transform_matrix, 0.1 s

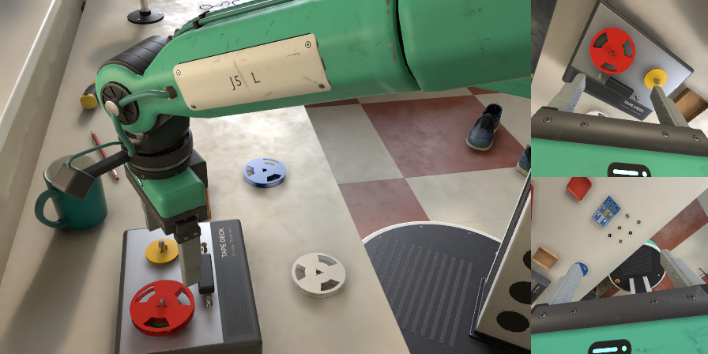R 574 71 359, 0 0 -100, 0 -100 0, 110. L 339 629 138, 0 0 -100, 85 -53 0, 92. Camera 56 968 576, 34 -71 -62, -90 -44 1
right matrix: 1.000 0.001 -0.002 0.574 0.001 -1.000 -0.002 0.071 -0.002 0.002 -1.000 0.359; gripper: 0.110
left matrix: 0.527 0.850 0.002 0.339 0.850 -0.527 0.001 0.629 0.002 0.001 -1.000 0.138; gripper: 0.092

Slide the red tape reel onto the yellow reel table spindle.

right matrix: 1.000 0.001 -0.001 0.573 0.001 -1.000 -0.001 0.071 -0.001 0.001 -1.000 0.359
left matrix: 0.505 0.863 0.007 0.338 0.863 -0.505 0.000 0.634 0.004 0.005 -1.000 0.131
